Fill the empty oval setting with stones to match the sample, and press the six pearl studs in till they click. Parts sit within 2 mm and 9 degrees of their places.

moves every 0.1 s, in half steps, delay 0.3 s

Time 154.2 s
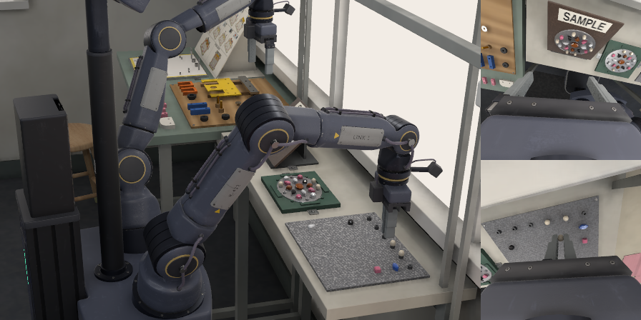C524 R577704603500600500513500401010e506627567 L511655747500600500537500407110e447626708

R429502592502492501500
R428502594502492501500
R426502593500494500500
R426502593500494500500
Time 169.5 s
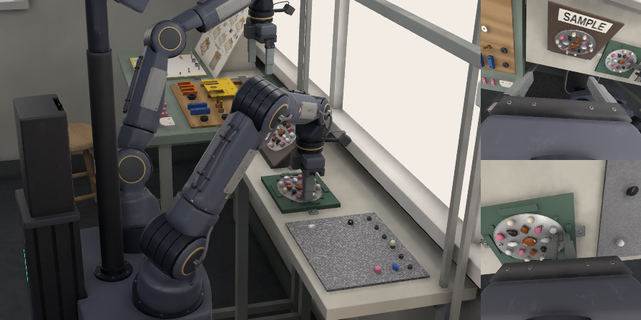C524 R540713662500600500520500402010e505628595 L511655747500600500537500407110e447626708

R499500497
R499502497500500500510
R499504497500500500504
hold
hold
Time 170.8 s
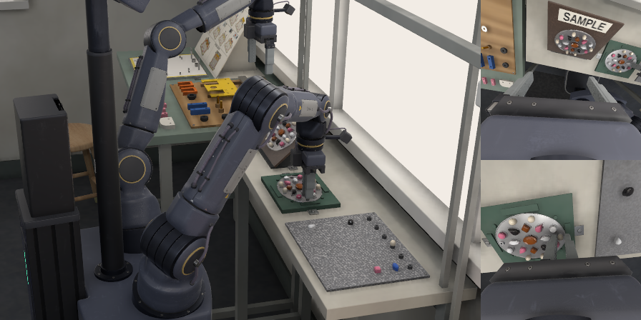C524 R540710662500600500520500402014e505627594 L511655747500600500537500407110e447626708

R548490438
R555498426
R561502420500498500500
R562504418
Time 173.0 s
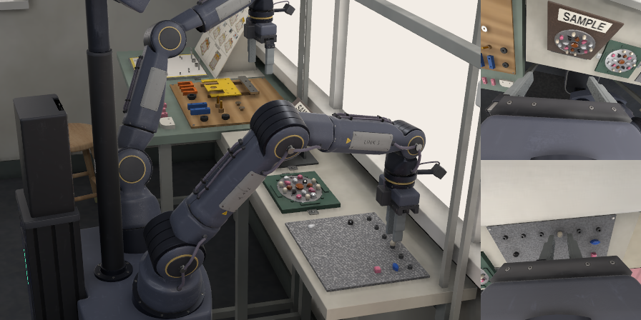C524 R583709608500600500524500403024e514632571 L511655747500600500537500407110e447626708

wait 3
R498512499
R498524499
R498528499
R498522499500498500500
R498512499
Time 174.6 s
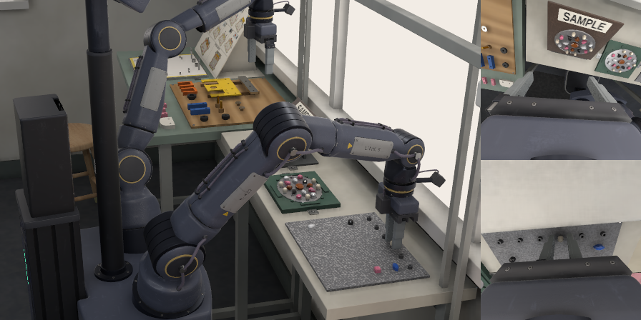C524 R584715608500600500525500403013e515633572 L511655747500600500537500407110e447626708

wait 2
R498478499
R496456502
R487450518
R476462535
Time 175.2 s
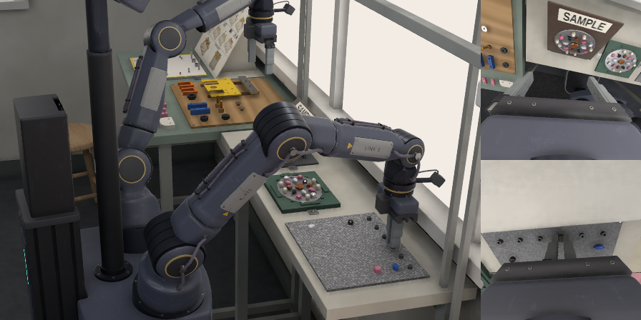C524 R584713608500600500525500403010e515633572 L511655747500600500537500407110e447626708

R463474557
R453484572
R445494586
R443500592
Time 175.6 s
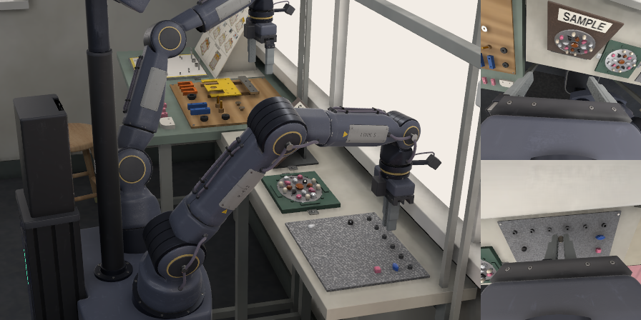C524 R579705615500600500525500403010e512630574 L511655747500600500537500407110e447626708

R441502595
R440502593
R438502596
R441502595
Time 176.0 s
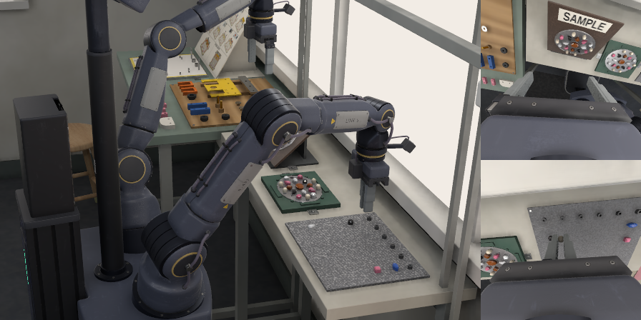C524 R570704632500600500525500403010e510629579 L511655747500600500537500407110e447626708

R442500594500502500500
R439502594
R438502596e507522565
R441502595
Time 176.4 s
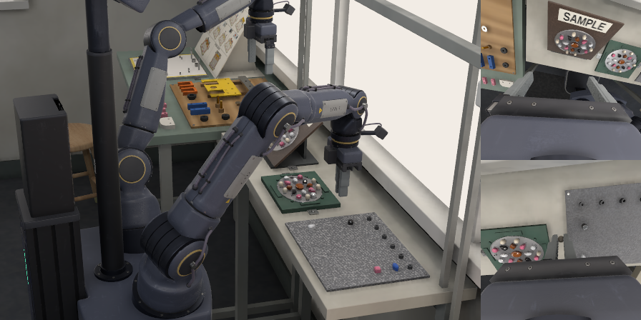C524 R557704652500600500525500403010e509629589 L511655747500600500537500407110e447626708

R443502592
R440502593
R444508587
R451514576503500499500
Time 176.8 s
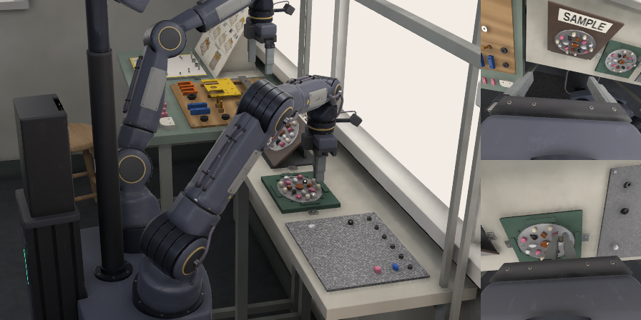C524 R544704675500600499524499403010e508632605 L511655747500600500537500407110e447626708

R463520557
R473524540
R485528521
R492526505
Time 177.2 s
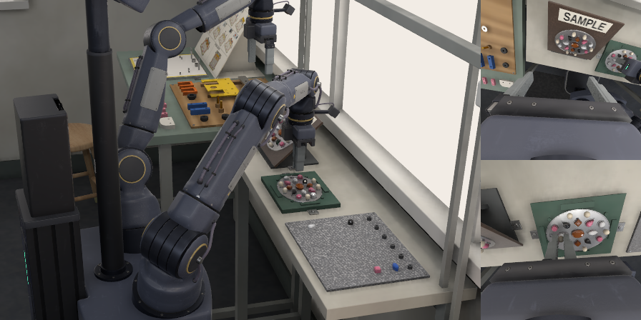C524 R535706690500600500524500403010e506636615 L511655747500600500537500407110e447626708

R498516496
hold
hold
hold
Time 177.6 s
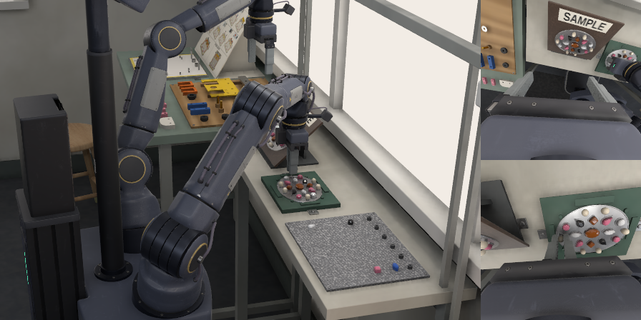C524 R532711694500600500524500403010e505638620 L511655747500600500537500407110e447626708

hold
hold
R499500497
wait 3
R498504496
R498506496
R498508496
R498508496
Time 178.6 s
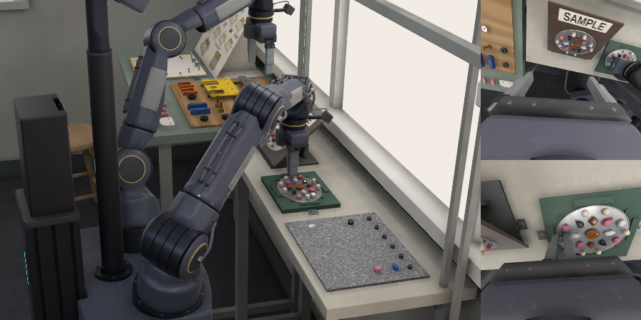C524 R532711694500600500524500403010e505638620 L511655747500600500537500407110e447626708

R499506497
R499504497
hold
hold
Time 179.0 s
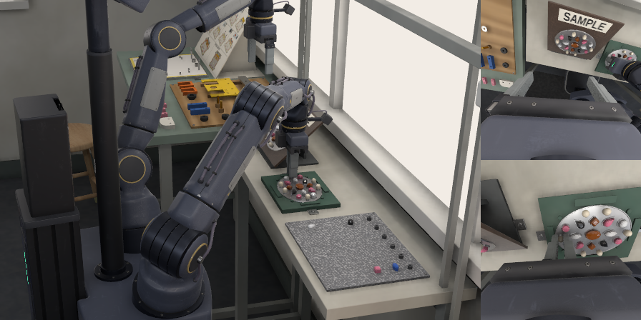C524 R532713694500600501524500403010e505638620 L511655747500600500537500407110e447626708

R498506496
R498512496
R498514496
R498518496
hold
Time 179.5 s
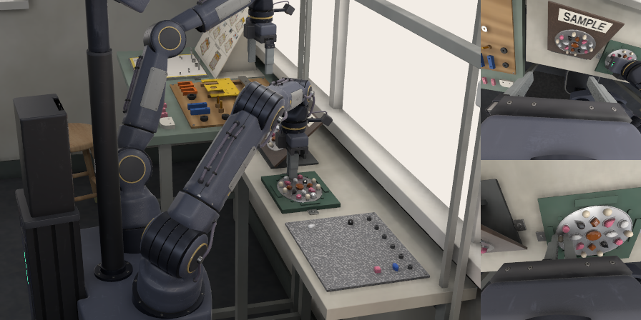C524 R532713694500600501524501403010e505639620 L511655747500600500537500407110e447626708

R498516496497500501500
R498506496
R498496496
R498494496
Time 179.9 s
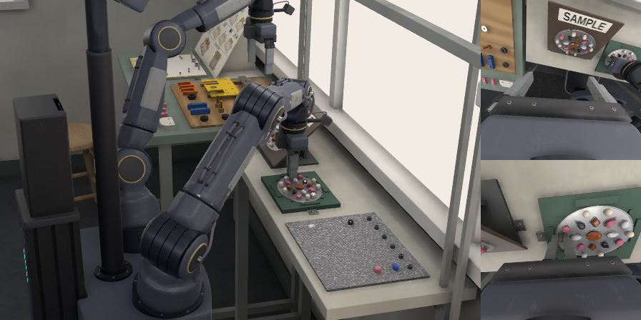C524 R532713694500600501524501403010e505639620 L511655747500600500537500407110e447626708

hold
hold
hold
hold
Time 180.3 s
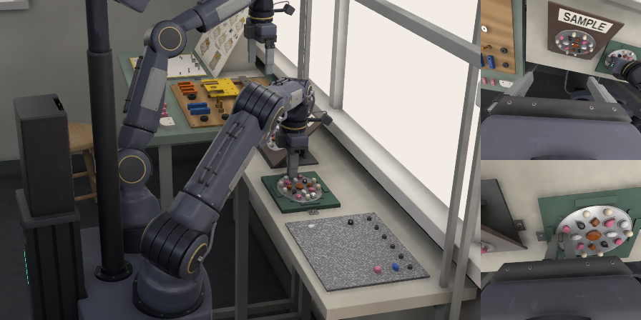C524 R532713694500600500524500403010e505639620 L511655747500600500537500407110e447626708

R499502497500500500510
R499502497500500500504
hold
R498500496
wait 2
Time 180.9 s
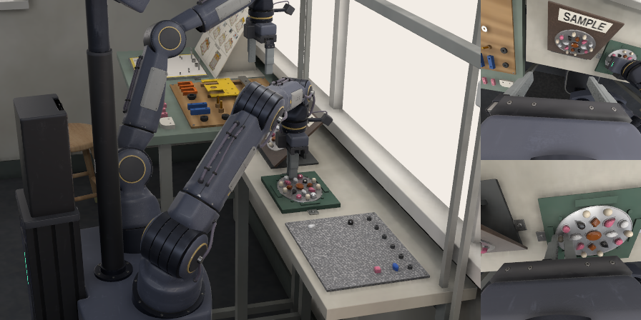C524 R532713694500600500524500403010e505639620 L511655747500600500537500407110e447626708

R498498496
R498480496
R499460494500500500540
R502452489501500498540
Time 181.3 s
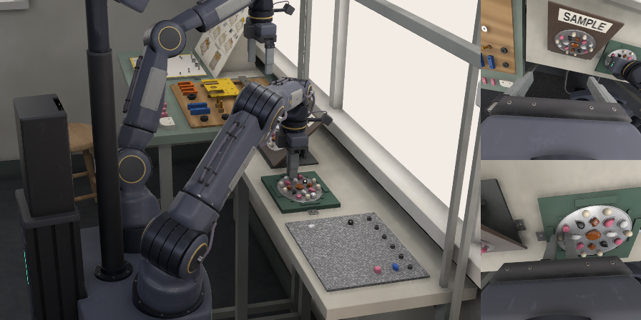C524 R532713694500600500524500403014e505639620 L511655747500600500537500407110e447626708

R504450482500500500540
R509438470500500500540
R511426462500500500540
R512424458500500500540
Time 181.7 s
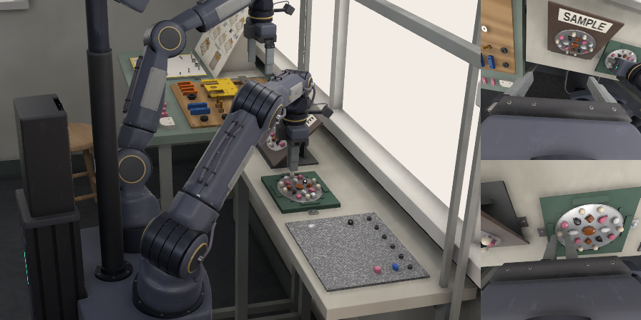C524 R532705693500600500524500403014e504636618 L511655747500600500537500407110e447626708

R511432462500500500540
R508454468500500500540
R506478475500500500540
R502494485500500500534
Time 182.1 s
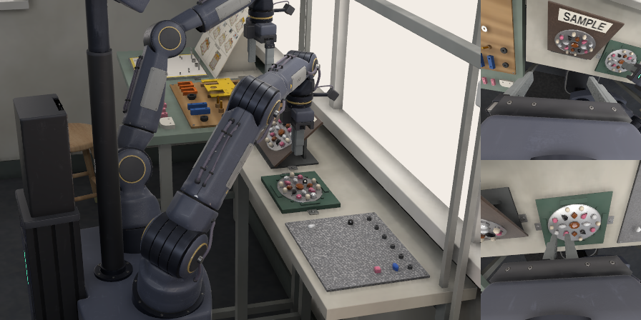C524 R535692686500600500524500403017e503633613 L511655747500600500537500407110e447626708

hold
hold
hold
hold
